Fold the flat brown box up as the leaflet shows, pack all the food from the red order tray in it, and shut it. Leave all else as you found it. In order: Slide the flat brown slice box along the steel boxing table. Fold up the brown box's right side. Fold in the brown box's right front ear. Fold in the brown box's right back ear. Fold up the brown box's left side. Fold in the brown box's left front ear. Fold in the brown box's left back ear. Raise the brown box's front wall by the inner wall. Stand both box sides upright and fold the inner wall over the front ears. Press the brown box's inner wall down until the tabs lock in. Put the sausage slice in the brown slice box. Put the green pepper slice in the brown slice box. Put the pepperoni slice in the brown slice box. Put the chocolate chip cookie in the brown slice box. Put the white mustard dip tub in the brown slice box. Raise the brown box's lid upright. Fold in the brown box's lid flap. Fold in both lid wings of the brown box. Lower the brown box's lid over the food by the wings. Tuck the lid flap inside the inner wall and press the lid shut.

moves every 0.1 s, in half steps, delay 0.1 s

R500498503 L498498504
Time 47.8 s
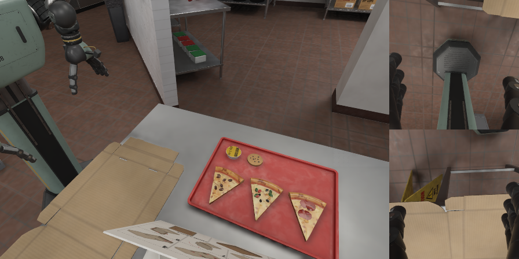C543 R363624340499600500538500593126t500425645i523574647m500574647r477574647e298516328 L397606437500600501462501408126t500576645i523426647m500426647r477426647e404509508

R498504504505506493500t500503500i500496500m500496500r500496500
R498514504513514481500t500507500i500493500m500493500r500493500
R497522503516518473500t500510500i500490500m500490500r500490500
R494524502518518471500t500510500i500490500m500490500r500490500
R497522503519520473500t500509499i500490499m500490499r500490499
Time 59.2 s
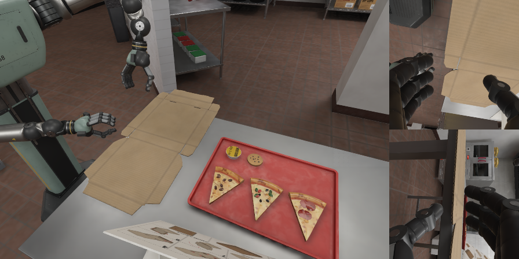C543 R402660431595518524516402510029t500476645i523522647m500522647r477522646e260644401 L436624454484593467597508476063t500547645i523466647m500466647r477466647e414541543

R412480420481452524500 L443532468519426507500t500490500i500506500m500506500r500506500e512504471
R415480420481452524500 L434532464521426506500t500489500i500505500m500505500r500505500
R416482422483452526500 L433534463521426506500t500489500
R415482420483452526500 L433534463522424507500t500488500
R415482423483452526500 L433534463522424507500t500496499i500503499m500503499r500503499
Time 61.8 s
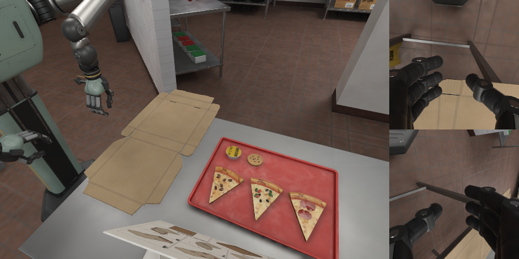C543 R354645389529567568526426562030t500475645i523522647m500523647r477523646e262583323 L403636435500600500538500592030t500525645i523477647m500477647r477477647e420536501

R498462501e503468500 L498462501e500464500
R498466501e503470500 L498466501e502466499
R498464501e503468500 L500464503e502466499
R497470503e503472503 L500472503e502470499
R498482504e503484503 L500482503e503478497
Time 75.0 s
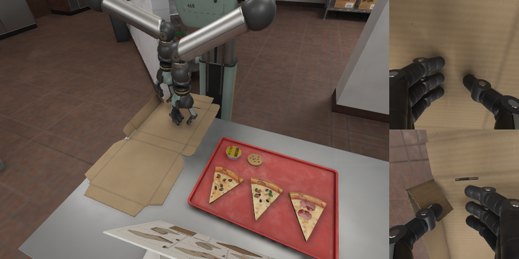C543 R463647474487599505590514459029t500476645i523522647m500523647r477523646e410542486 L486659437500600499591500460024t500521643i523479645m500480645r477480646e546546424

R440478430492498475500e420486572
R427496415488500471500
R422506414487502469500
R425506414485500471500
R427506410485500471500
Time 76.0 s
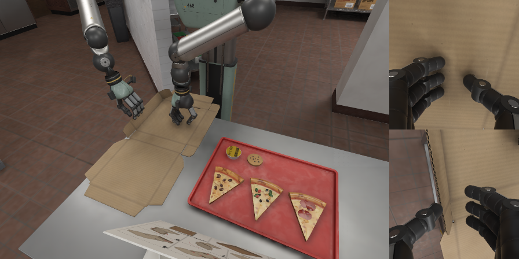C543 R431646432530594487586467461029t500476645i523522647m500523647r477523646e390543506 L486659437500600499591499460024t500521643i523480645m500480645r477480645e546546424

R500536439501500504500
R533506456502500511500
R554486474506500519500
R559482491508502522500
R555488505510502523500
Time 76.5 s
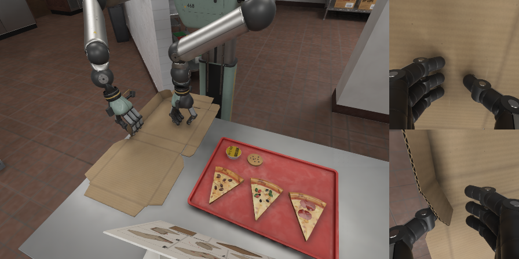C543 R433652419525596489588473461031t500475645i523522647m500523647r477523646e402547492 L486659437500600499591499459024t500521643i523480645m500480645r477480645e546546424

R550494518512500526500
R542496527514500528500
R533498538515500529500e557478461
R518500545512500529500e547482472
R505502546511500525500t500502499
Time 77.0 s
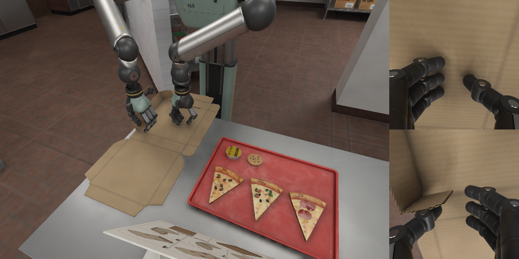C543 R445651424501600500591499459030t500475645i523522647m500523647r477523646e415542482 L486659437500600499591500460024t500521643i523480645m500480645r477480645e546546424

R497510545509502516500
R492512539505500509500t500501500
R487510530
R487510522
R490508516t500499500
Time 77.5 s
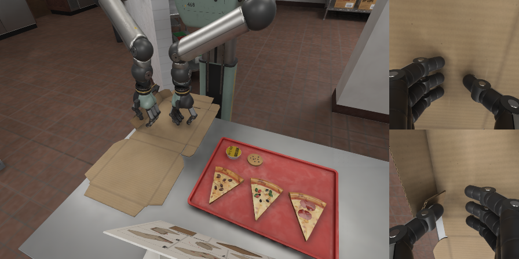C543 R443652434487599505591514460028t500477644i523522647m500523647r477523646e417541481 L486659437500600499591500460024t500521643i523479645m500480645r477480646e546546424

hold
R498480501t500498500
R500442500t500498501e498454504
R500434500e500446506
R501464502
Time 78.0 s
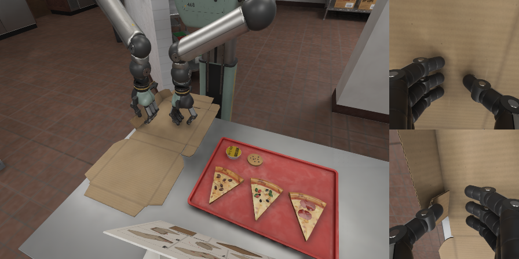C543 R442648436487599505591514460029t500476645i523522647m500523647r477523646e415537483 L486659437500600499591500459024t500521643i523479645m500480645r477480646e546546424

hold
hold
hold
hold
R501500502
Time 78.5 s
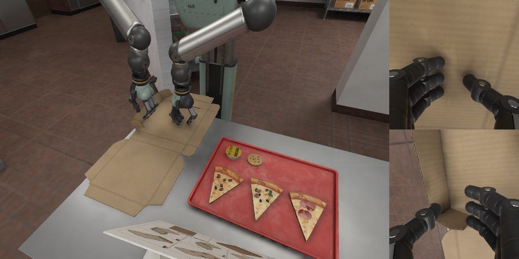C543 R442644436487599506591514460030t500475645i523522647m500523647r477523646e415533483 L486659437500600499591500459024t500521643i523479645m500480645r477480646e546546424

R500502503
hold
hold
hold
R542502533495500491500 L518480508505502506500
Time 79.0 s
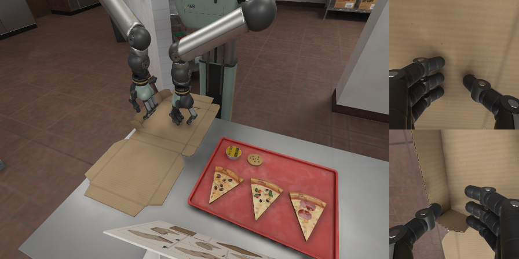C543 R442644436487599506591514460030t500475645i523522647m500523647r477523646e415534483 L486659437500600499591500459024t500521643i523479645m500480645r477480646e546546424

R578510562493498482500e481506514 L533448514507502515500e573464484
R573526563494498484500e473526515 L554448517512500529500t500503501r500498501e630464482
R555542548495500488500e481544509 L579476527517498541500r500499500e678498491
R537544531496500493500e491540502 L573494524517498538500t500501500m500499500r500499500
L539500511510500521500
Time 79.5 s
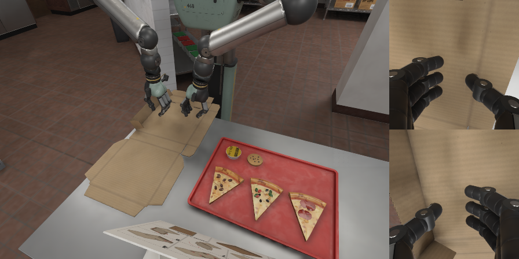C543 R457651449498600501592502460030t500475645i523522647m500523647r477523646e409538487 L498651442478597509589524461029t500524645i523478646m500478646r477477647e572542421

R501506502
hold
hold
R498498504499500498500
hold
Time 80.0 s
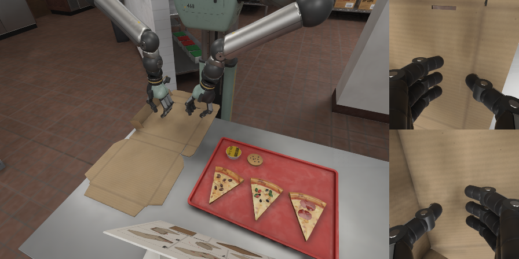C543 R458653449499600500592501461030t500475645i523522647m500523647r477523646e409541487 L500651442472595512587530461030t500524645i523478646m500477646r477477647e584543422

hold
hold
hold
R500516503 L535500512509500519500e579510521
R498534504 L572500525517498538500e658520548
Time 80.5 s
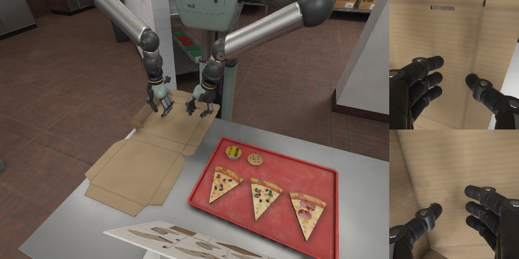C543 R458653449500600500592500461030t500475645i523522647m500523647r477523646e409541487 L501651442471595513586532461030t500524645i523478646m500477646r477477647e584543422

R504540505 L593500531522498550500
R505530503 L601502534522498555500
R503522503 L597502532520498554500
R500524503 L560502520515500535500e581522572
R498524504t500502500i500503501
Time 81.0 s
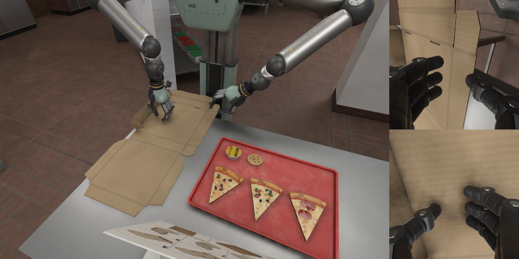C543 R458658449498600500592501460030t500473645i523521646m500521646r477522646e410545486 L525651451433569528564572473030t500524645i523478646m500477646r477477647e627551444

Rt500503500m500502501
Ri500504501m500503501
Rt500501500i500502501m500501501r500501501
Rt500504499i500500501m500499500r500499500
Rt500507498i500498500m500497500r500497500 L501508502
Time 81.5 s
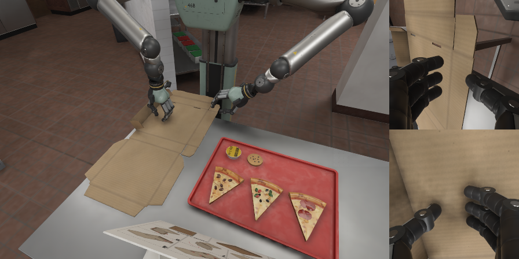C543 R458659449499600500592501461030t500474645i523521646m500522646r477523646e410545486 L525651451432567529562574474030t500524645i523478646m500477646r477477647e630552447

Rt500511497i500497499m500496499r500496499 L498528501e495518497
Rt500513497i500496499m500495499r500495499 L498540501e489526494
L497544500
L491532502
Rt500503500i500500501m500499501 L481514509
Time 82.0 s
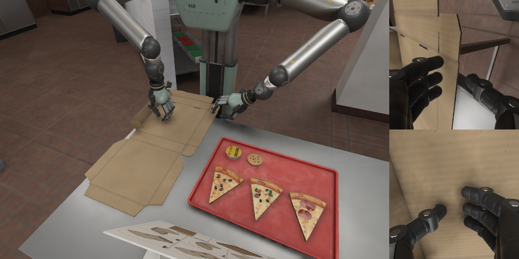C543 R459659449500600499592500461018t500482642i523518644m500518644r477519645e410546486 L525660451432567530562574474030t500524645i523478646m500477646r477477647e628557445

Rt500499501i500502501m500501501r500500501 L469502513
Rt500497502i500503502m500502502r500501502 L460498518
R492520507501500502500t500496502m500503502r500502502 L466488516497498497500
Rt500495503i500504502 L482474507495498488500
Rt500494503m500504502r500503502 L487466503491500481500
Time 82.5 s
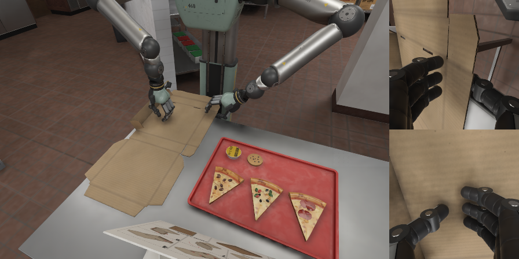C543 R459659449501600499592499461016t500484642i523518644m500518645r477519645e409546487 L518660454433569528563573474031t500526645i523478646m500477646r477477647e623560442

L484464503490502477500
Rt500493503 L477464501491500474500t500496499
Ri500505502 L469466498488500471500t500493498
L462470496486500472500t500492498
L456472495488500474500t500490498e409470447
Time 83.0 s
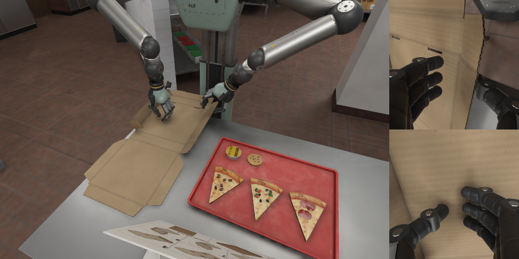C543 R459659448500600499592499461016t500484642i523518644m500518645r477519645e409546487 L514652454451584521578554467037t500531646i523478646m500477646r477477647e617555436

L454476495490500479500t500488497
Rt500493502 L452480497t500487497
Rr500504502 L456488501t500486496
L461496507t500485496
Rm500505502 L464502510t500485496
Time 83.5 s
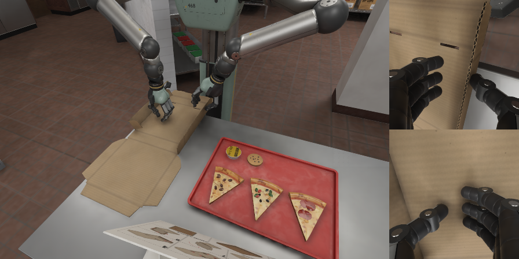C543 R458659448500600499592500461017t500483642i523518644m500518645r477518645e409545486 L505649454461591517584542465034t500529645i523478646m500477646r477477647e599550426

L467504510
L474504509t500487497
L484504506
L508498506
R498520510 L543492507t500493498
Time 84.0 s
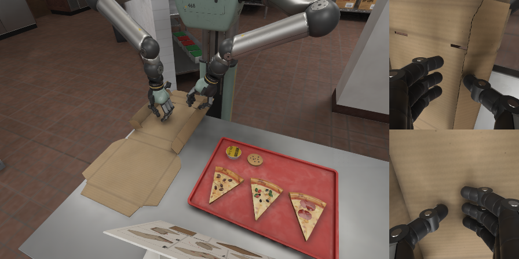C543 R458659448500600499592499461017t500483642i523517644m500517645r477518645e409545487 L500650456461591516584542465026t500520644i523478646m500477646r477477647e592552424

Rt500493503 L569500522499500496500t500496499
L575524544494500487500t500500501e528504510
L558530558494500487500t500503501e501508502
L537518561498500491500t500504501e497512500
L508500552498500491500t500505501
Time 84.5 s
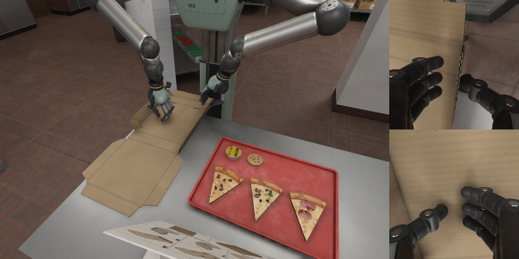C543 R458659448500600499592499461017t500483642i523518644m500518645r477518645e409545487 L516653465467594513586535464023t500517643i523478646m500477646r477477647e601552427

L475490538497500487500t500505501
L450486522493500482500t500505501
L445486510492500478500t500505501
L448488498490500477500t500503501
L451492487488500474500t500502501
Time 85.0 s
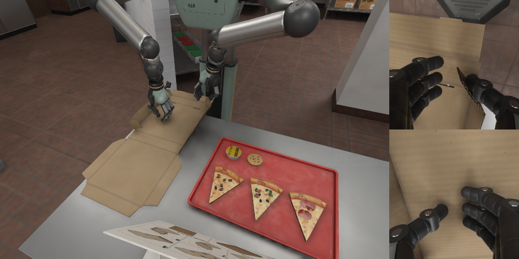C543 R458659448500600499592499461017t500483642i523518644m500518645r477518645e409545486 L508651471481598508590520462031t500525645i523478646m500477646r477477647e577551421

L458496476488500471500e369460508
L467498465487500469500e381458518
L477502459488500471500t500499500e408470522
L489506457489500475500t500498500
L500508460493500482500
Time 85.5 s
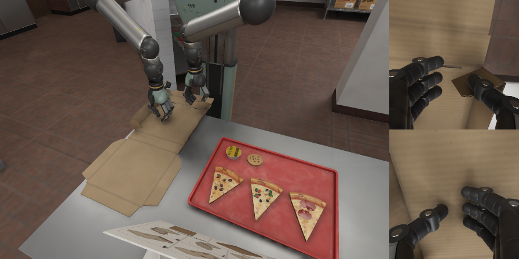C543 R458659448500600499592499461017t500483642i523518645m500518645r477518645e409545486 L500651463507600497592492461032t500526646i523478646m500477646r477477647e545542424

L508508467
L509506477t500499499
L507504486
L502480496
L500442500
